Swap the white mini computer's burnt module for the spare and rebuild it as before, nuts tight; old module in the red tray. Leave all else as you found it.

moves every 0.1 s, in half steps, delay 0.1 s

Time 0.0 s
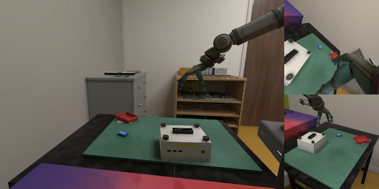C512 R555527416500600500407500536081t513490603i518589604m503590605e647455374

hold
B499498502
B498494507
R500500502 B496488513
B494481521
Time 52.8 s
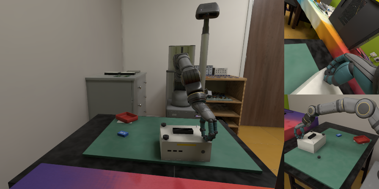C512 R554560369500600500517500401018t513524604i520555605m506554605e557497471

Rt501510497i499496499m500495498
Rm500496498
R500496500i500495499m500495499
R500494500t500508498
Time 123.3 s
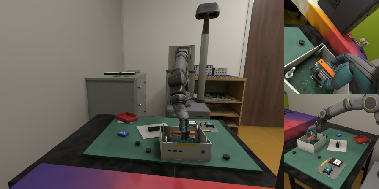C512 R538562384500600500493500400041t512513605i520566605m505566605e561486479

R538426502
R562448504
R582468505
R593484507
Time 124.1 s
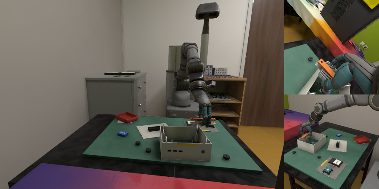C512 R561552385500600500493500400041t512513605i520566605m505566605e572481485

R588538505
R578556505
R564570504
R550582503
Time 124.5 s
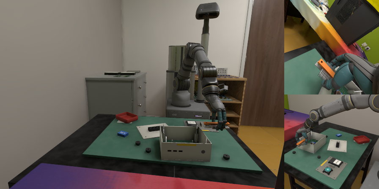C512 R574560386500600500493500400041t512513605i520566605m505566605e578482484

R536588502
R522588503
R512580501
R504564502
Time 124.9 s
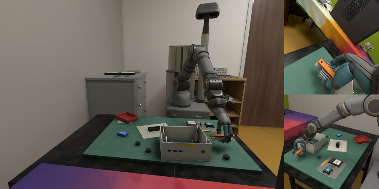C512 R579573386500600500493500400041t512513605i520566605m505566605e581485480

R502546502
R500526502
hold
hold
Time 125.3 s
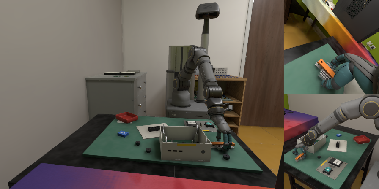C512 R579579387500600500493500400041t512513605i520566605m505566605e581487477

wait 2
R498500500t500510499i500494500m500495499
Rt499500500i500499500m500499500
R500502498t500499500i500501500m500501500
Rt500499500i500502500m500502500
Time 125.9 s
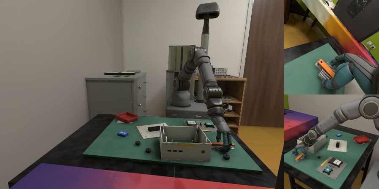C512 R579579387500600500493500400043t512511605i520566605m505566605e581487477

Rt500499500i500503500m500503500
R500500500t500498500i500503500m500504500
Rt501494500i500506500m500508500
R498500500t501495500i500506500m500508500
Rt501497500m500507500
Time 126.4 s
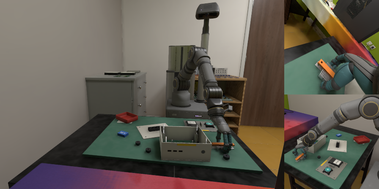C512 R579579386500600500493500400053t512506605i520572605m505572605e581488477

Ri500501500m501505500
R498498500i500499500
R498484500
R498466500m500501501
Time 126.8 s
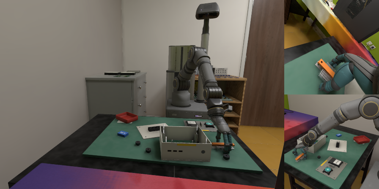C512 R579579386500600500493500400058t513505605i520574605m506577605e581487477

R494430500m500497500
R488400499t500501500
R470376498m500497500
R450368497
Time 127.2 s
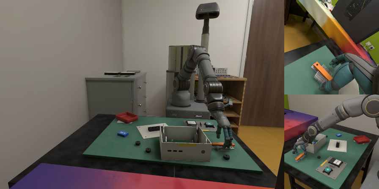C512 R579569386500600500493500400057t513505605i520573605m506575605e580483482

R420380497e468476532
R395398494e461484520
R373430494e454496505
R359456492e447506491
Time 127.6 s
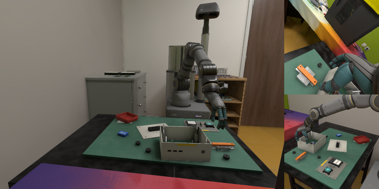C512 R567551386500600500493500400056t513505605i520573605m506574605e574480486

R355478493
R363494492
R391518494
R428542496
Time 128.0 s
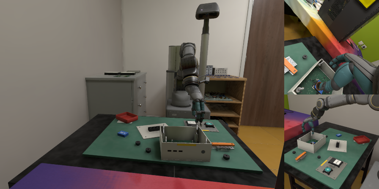C512 R546548384500600500493500400056t513505605i520573605m506574605e566483483

R462578498
R484600499
R494598500
R498580500
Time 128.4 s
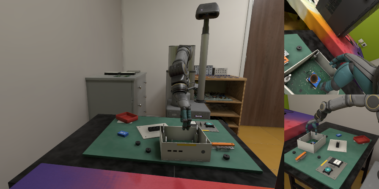C512 R539559384500600500493500400056t513505605i520573605m506574605e562486479

R498548500
hold
hold
hold
